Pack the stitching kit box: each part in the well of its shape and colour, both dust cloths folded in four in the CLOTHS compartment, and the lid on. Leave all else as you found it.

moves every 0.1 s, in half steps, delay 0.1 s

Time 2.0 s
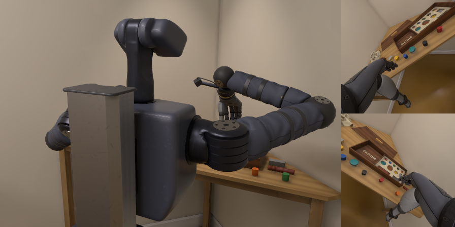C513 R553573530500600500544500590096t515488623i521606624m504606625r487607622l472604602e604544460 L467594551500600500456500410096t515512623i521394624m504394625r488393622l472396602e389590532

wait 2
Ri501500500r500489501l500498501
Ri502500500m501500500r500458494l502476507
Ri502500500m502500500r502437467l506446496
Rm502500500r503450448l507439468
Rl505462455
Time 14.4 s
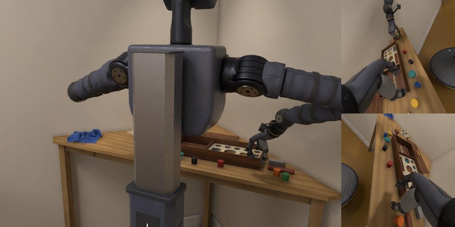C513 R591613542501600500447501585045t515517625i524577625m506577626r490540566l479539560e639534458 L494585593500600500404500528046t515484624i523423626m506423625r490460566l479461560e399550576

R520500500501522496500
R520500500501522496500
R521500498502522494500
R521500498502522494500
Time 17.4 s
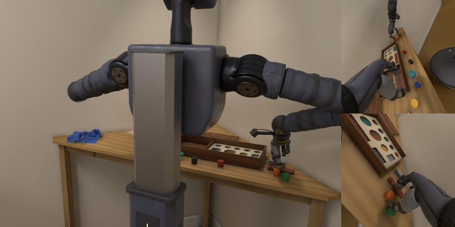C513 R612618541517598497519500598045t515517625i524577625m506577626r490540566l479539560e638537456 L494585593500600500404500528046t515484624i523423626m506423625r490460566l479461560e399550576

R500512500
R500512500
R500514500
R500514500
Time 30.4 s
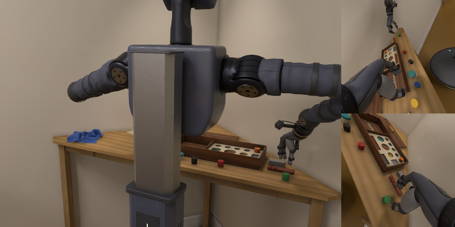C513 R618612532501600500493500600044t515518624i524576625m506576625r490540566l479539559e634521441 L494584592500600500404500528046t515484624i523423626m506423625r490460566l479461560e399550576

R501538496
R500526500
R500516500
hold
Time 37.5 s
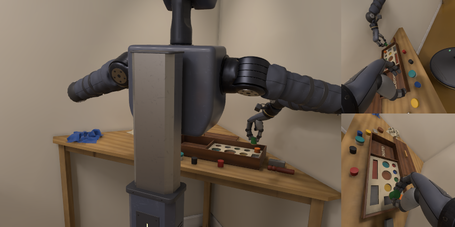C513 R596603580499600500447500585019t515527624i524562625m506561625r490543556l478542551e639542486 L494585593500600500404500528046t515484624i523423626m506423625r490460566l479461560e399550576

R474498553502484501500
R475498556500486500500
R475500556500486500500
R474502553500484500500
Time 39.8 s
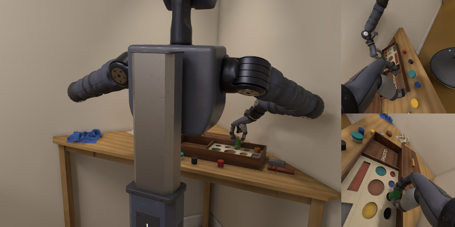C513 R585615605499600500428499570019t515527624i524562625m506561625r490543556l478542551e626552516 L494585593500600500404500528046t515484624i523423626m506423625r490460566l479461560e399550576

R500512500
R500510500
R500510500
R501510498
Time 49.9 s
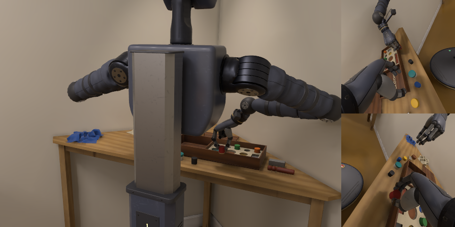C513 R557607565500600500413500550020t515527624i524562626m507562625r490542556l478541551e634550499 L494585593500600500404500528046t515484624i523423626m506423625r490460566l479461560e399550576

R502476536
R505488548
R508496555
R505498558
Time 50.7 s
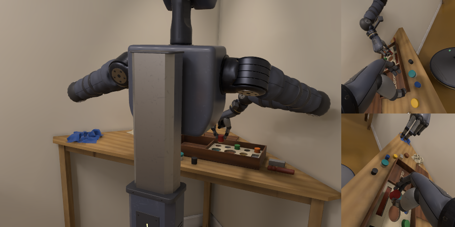C513 R559603586500600499413500550020t515527624i524562626m507562625r490542556l478541551e629548513 L494585593500600500404500528046t515484624i523423626m506423625r490460566l479461560e399550576

R505500558t502514497m499493498r500501499l500501499
R505500558e476498537
R505500558e475494539
R507500559
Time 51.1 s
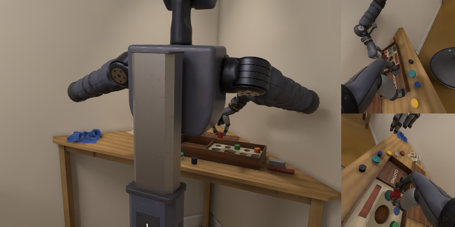C513 R561603601500600499413500549019t516527624i524562626m506562626r490543555l478542551e623548524 L494584593500600500404500528046t515484624i523423626m506423625r490460566l479461560e399550576

R505500558
R505502555
R505512545
R504524535
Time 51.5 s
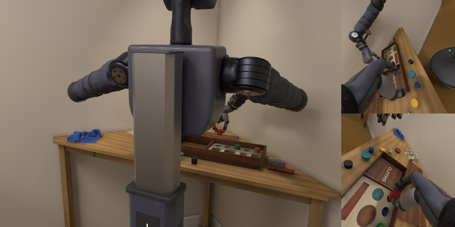C513 R562604613500600499413500549019t516527624i524562626m506562626r490543555l478542551e615549531 L494585593500600500404500528046t515484624i523423626m506423625r490460566l479461560e399550576

R504534522
R502538511
R500534503
R500524500
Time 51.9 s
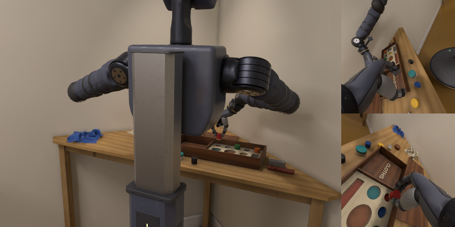C513 R563612616500600499413500550019t516527624i524562626m506562626r490543555l478542551e611553533 L494585593500600500404500528046t515484624i523423626m506423625r490460566l479461560e399550576

R500512500
R498504499502500501500
hold
hold
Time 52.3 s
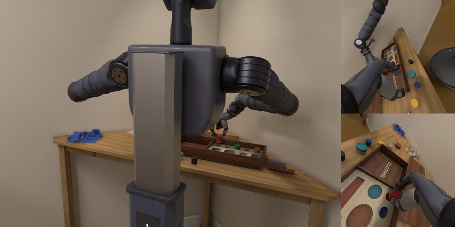C513 R562613616500600500413500550019t516527624i524562626m506562626r490543555l478542551e611554533 L494585593500600500404500528046t515484624i523423626m506423625r490460566l479461560e399550576

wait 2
R500502500
R500504500
R500508500
R501510498
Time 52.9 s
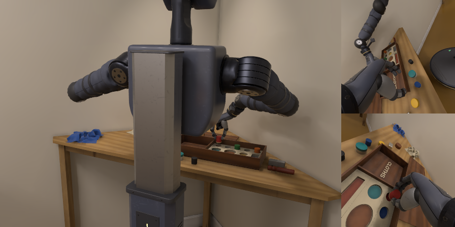C513 R563614616500600500413500550019t516527624i524562626m506562626r490543555l478542551e611554533 L494585593500600500404500528046t515484624i523423626m506423625r490460566l479461560e399550576

R501510498
R500508500
R500508500
R500510500
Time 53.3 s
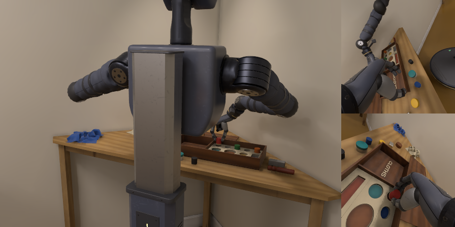C513 R562616616500600500413500550019t516527624i524562626m506562626r490543555l478542551e610555533 L494585593500600500404500528046t515484624i523423626m506423625r490460566l479461560e399550576

R500510500
R500510500
R501510498e499498502
R501510498
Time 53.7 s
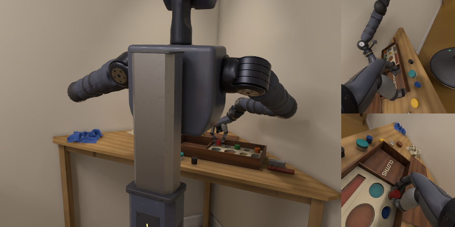C513 R563619616500600500413500550019t516527624i524562626m506562626r490543555l478542551e610556533 L494585593500600500404500528046t515484624i523423626m506423625r490460566l479461560e399550576

R500508500
hold
R500502500
hold
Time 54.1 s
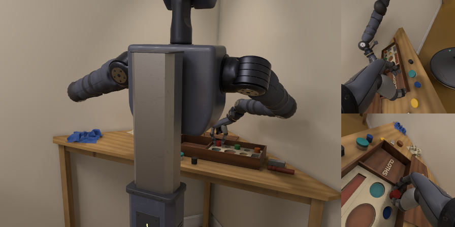C513 R562620616500600500413500550019t516528624i524562626m506562626r490543555l478542551e609556533 L494585593500600500404500528046t515484624i523423626m506423625r490460566l479461560e399550576

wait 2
Rt500507498i499496499m500497499
Rt499500500i500499500m500499500
Rt500498500i500501500m500501500
Rt500498500i500503500m500503500
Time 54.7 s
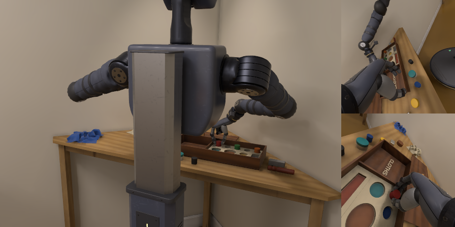C513 R563620616500600500413500550022t515525625i524563626m506562626r490543555l478542551e609556533 L494585593500600500404500528046t515484624i523423626m506423625r490460566l479461560e399550576

Rt501497500i500504500m500504500
Ri500504500
hold
Rt500502500i500502500m500503500r500499504l500498503
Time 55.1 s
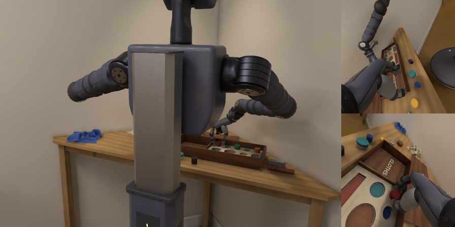C513 R563620616500600500413500550029t516523625i524567626m506566626r490543555l478542551e609556533 L494585593500600500404500528046t515484624i523423626m506423625r490460566l479461560e399550576

Rt499502500l501497505
Rr500498507l501498506
Rm500501500
Rr500499504
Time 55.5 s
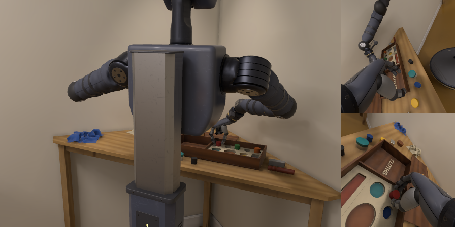C513 R563620616500600500413500550029t515525625i524568626m506568626r490540562l479540557e609556533 L494585593500600500404500528046t515484624i523423626m506423625r490460566l479461560e399550576

Rl500500501
Rm500501500
Rm501501500
R500496500m501501500
R500490500m500501500
R500478500r500500501l501500501
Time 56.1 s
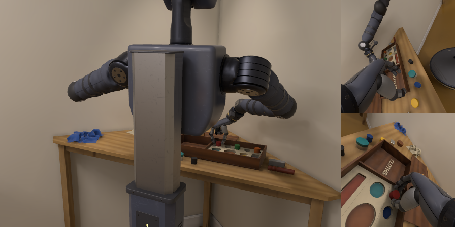C513 R563620616500600500413500550029t515525625i524568626m507569626r490540564l478540558e609556533 L494585593500600500404500528046t515484624i523423626m506423625r490460566l479461560e399550576

R501462498
R496454495r500500501l500500501
R489456487500502500500r500500501l500500501
R481468474500504500500t500499500i499501500m500501500
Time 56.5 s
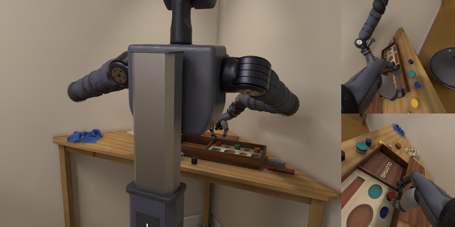C513 R562611615500600500413500550029t515525625i524568626m506569626r490540565l479540559e613552532 L494585593500600500404500528046t515484624i523423626m506423625r490460566l479461560e399550576

R474480464500504500500
R465490456500506500500t500498500i500502500m500502500e524488483
R462496450500506500500t500499500m500501500e523492482
R461500448498506499500t500498500i500502500m500502500
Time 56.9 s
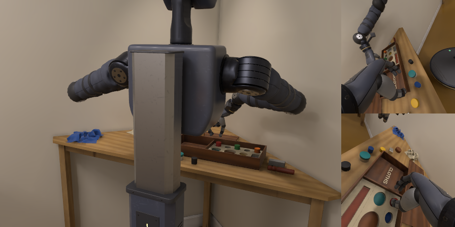C513 R556608608500600501415500553031t515524625i524570626m506570626r490540566l479539559e617550529 L494585593500600500404500528046t515484624i523423626m506423625r490460566l479461560e399550576

R461500448499506502500
R460500449499506502500t500498500i500502500m500502500
R461500448500508500500
R460498449500508500500t500498500i500502500m500502500
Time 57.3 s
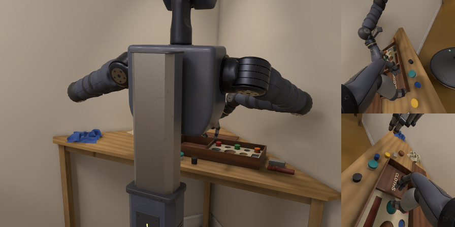C513 R547608596500600500418500557036t515522625i524572626m506572626r490540566l479539559e621551524 L494585593500600500404500528046t515484624i523423626m506423625r490460566l479461560e399550576

R460500449500506500500
R461500448498506499500t500498500i500502500m500502500
R460500447498506499500
R460500449500506500500t500498500i500502500m500502500
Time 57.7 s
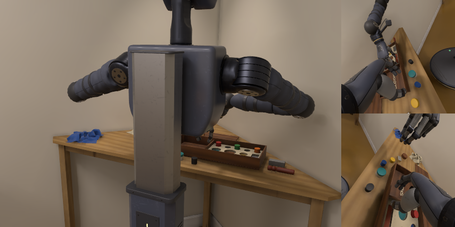C513 R539607586501600500421500561039t515520625i524574626m506574626r490540566l479539559e621553522 L494585593500600500404500528046t515484624i523423626m506423625r490460566l479461560e399550576

R462502450499506502500
R467510457499506502500t500498500e491518496
R473522466500504500500
R482532477
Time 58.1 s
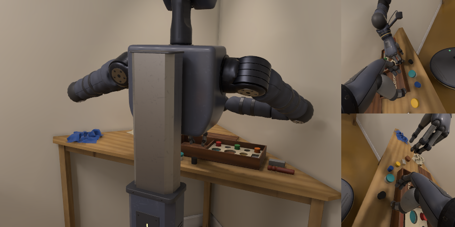C513 R530609574500600500424500565043t515518625i524576626m506576626r490540566l479539559e619559521 L494584593500600500404500528046t515484624i523423626m506423625r490460566l479461560e399550576

R491540489
R498538496
R500526497
R500514500
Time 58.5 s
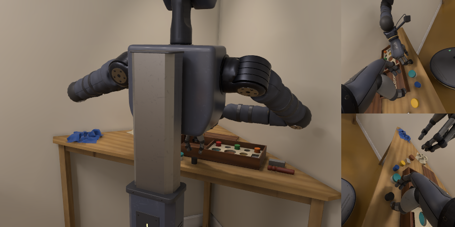C513 R528616572500600500424500566043t515517625i524576626m506576626r490540566l479539559e617563519 L494585593500600500404500528046t515484624i523423626m506423625r490460566l479461560e399550576

hold
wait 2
R500500500
R500502500
R500506500
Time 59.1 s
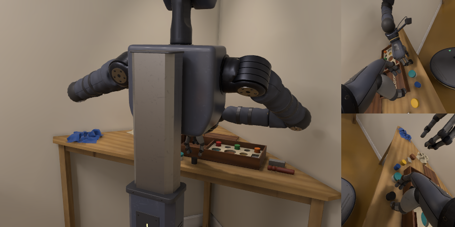C513 R528618572500600500424500565044t515517625i524576626m506576626r490540566l479539559e617563519 L494585593500600500404500528046t515484624i523423626m506423625r490460566l479461560e399550576

R500510500
R500512500
R500512500
R500512500
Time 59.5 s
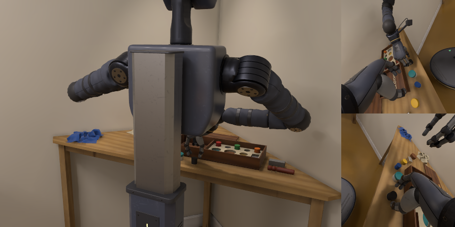C513 R528621572500600500424500565044t515517625i524576626m506576626r490540566l479539559e617565518 L494585593500600500404500528046t515484624i523423626m506423625r490460566l479461560e399550576

R501514498
R501514498
R500512500500502500500
R500512500
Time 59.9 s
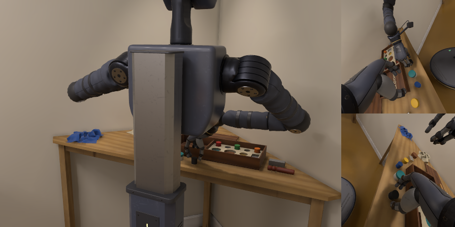C513 R528623572500600500425500566044t515517625i524576626m506576626r490540566l479539559e616566518 L494585593500600500404500528046t515484624i523423626m506423625r490460566l479461560e399550576

R500510500
R502506501
R500504500
hold
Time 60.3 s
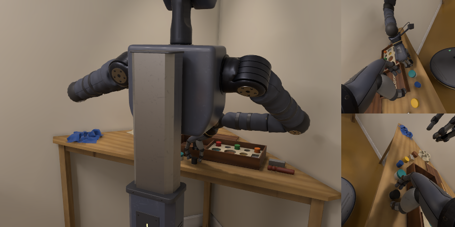C513 R528625572500600500425500566044t515517625i524576626m506576626r490540566l479539559e616567517 L494585593500600500404500528046t515484624i523423626m506423625r490460566l479461560e399550576

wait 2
Rt500506500i500493500m500494500
hold
Ri500493500m500494500
Rt500505500i500492500m500494500
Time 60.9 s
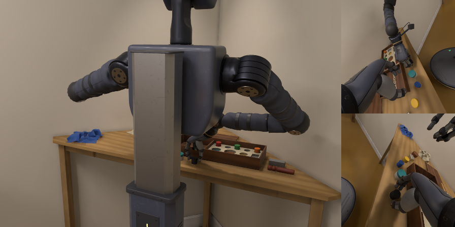C513 R528625572500600500425500566033t515522625i524570626m506571626r490540566l479539559e616567517 L494585593500600500404500528046t515484624i523423626m506423625r490460566l479461560e399550576

Rt500504500i500493500m500494500
Rt500505500i500492500m500494500
Rt500505500i500492500m500494500
Rt501500500i500498499m500494500
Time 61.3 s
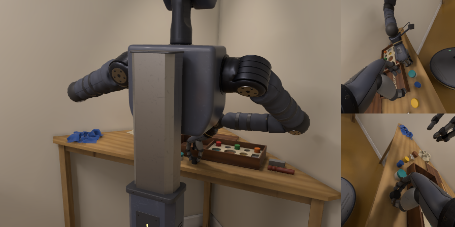C513 R528625572500600500425500566023t515526625i524563626m506565626r490540566l479539559e616567517 L494585593500600500404500528046t515484624i523423626m506423625r490460566l479461560e399550576

Rm500496499
Rt501509498i499493498
Rt501516496i499491498m500497498r500500497l500500498
Rl501500497
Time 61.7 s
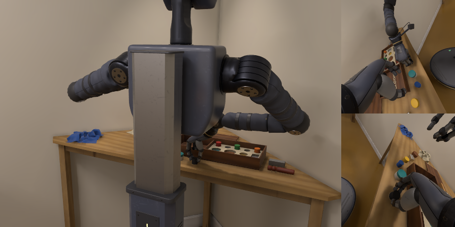C513 R528625572500600500425500566020t515525625i525560626m506561626r490540566l479539559e616567517 L494585593500600500404500528046t515484624i523423626m506423625r490460566l479461560e399550576

Rm500496498r500500497
Rt501513497i498491497r500500497l501501498
Rr500500497l500500498
hold
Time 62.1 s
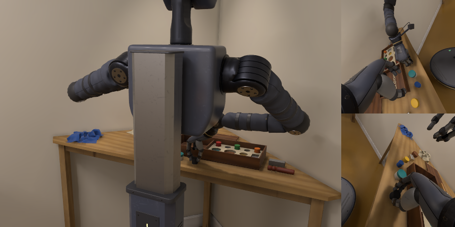C513 R528625572500600500425500566019t514527624i525560626m507562626r490540562l479540556e616567517 L494585593500600500404500528046t515484624i523423626m506423625r490460566l479461560e399550576

Rt503513497r500500497l500500498
hold
Rr500501497l500501498
R500496500
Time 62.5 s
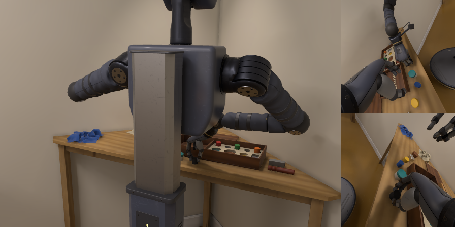C513 R528625572500600500425500566019t514526624i525560626m507561625r490540559l479540553e616567517 L494585593500600500404500528046t515484624i523423626m506423625r490460566l479461560e399550576

R500490500
R500478500r500501499l500501498
R500462500
R502450501
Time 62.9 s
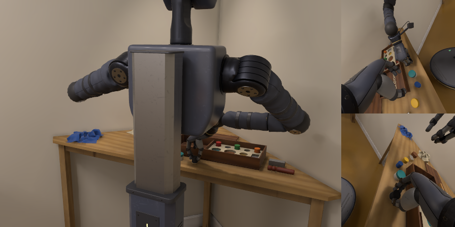C513 R528623572500600500425500566019t514526624i525560626m507561625r490541557l478541552e616566517 L494585593500600500404500528046t515484624i523423626m506423625r490460566l479461560e399550576

R500442500m499495498r499502499
R502440501t503514497e513466517
R504444501
R515454506t503515497
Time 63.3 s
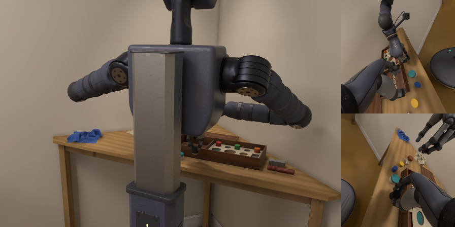C513 R528611572500600500425500566019t514526625i525560626m506561625r490543556l478542551e618560520 L494585593500600500404500528046t515484624i523423626m506423625r490460566l479461560e399550576

R526466511t502515496i497490497
R542480517
R551492522500502500500t502515496
R557496524
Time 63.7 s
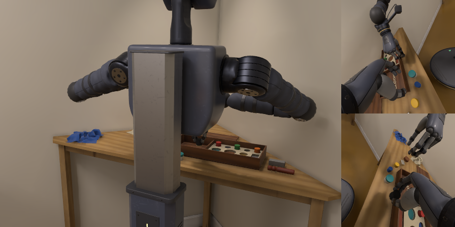C513 R534603574500600500425500566019t515527625i524561626m506561625r490543556l478542551e622554520 L494585593500600500404500528046t515484624i523423626m506423625r490460566l479461560e399550576

R557500524
R559500525500502500500
R559500525
R559500525
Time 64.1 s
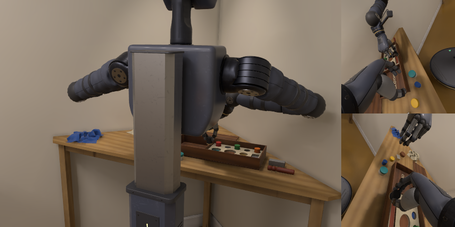C513 R546603580500600500426500567019t515527625i524561627m506561625r490543556l478542551e627550514 L494585593500600500404500528046t515484624i523423626m506423625r490460566l479461560e399550576

R559500525500502500500
R559500525
R559500525500502500500
R556500525
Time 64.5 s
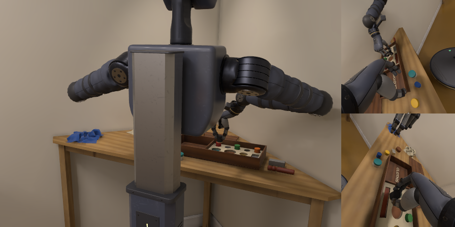C513 R560603585500600500427500568019t515527625i524561627m506561625r490543556l478542551e631547510 L494585593500600500404500528046t515484624i523423626m506423625r490460566l479461560e399550576

R556500525
R559500525500502500500
R559500525
R557500524500502500500e505490496
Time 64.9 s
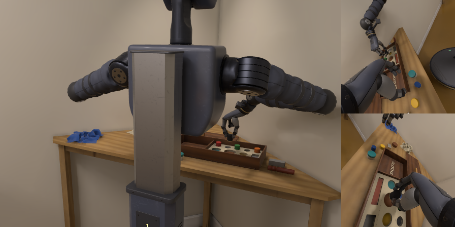C513 R572603590500600500428500569019t515527625i524561627m506561625r490543556l478542551e632546508 L494585593500600500404500528046t515484624i523423626m506423625r490460566l479461560e399550576

R557500524501502498500
R559500525
R557500524500502500500
R551506522t501515496
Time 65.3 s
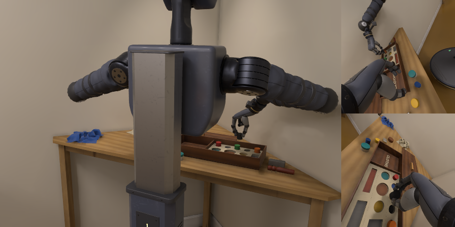C513 R585603596500600500428500570019t515527625i524561627m506561625r490543556l478542551e633545508 L494585593500600500404500528046t515484624i523423626m506423625r490460566l479461560e399550576

R542518517
R529528511
R515536506
R505534503
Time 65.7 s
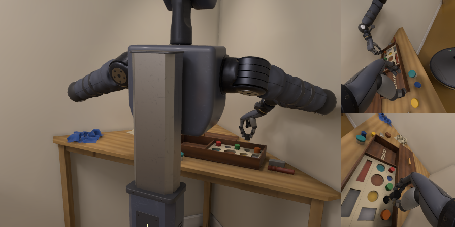C513 R595608600500600500429500570019t514527624i524561626m506561625r490543556l478542551e631547509 L494585593500600500404500528046t515484624i523423626m506423625r490460566l479461560e399550576

R502524501
R500512500
R500504500
hold
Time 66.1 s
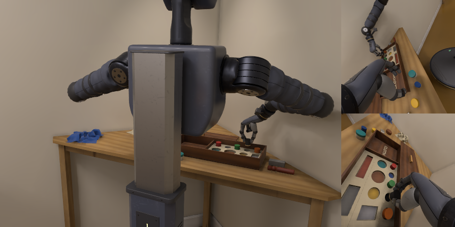C513 R595612600500600500429500570019t514527624i524561626m506561625r490543556l478542551e631549509 L494585593500600500404500528046t515484624i523423626m506423625r490460566l479461560e399550576

hold
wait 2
R498500499
R498504499
R500506497
